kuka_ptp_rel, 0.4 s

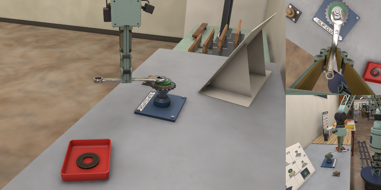R joints -48 46 100 0 33 20, 568 595 130, 0 1 -100, 47 -88 0, 19. Torso joints 229. Camera 874 -126 457, -29 84 -46, 94 33 2

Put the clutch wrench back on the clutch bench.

PTP_REL {A1 -0.09, A2 -1.74, A3 2.91, A4 -0.01, A5 -1.18, A6 0.09}
GRIP(0.0)
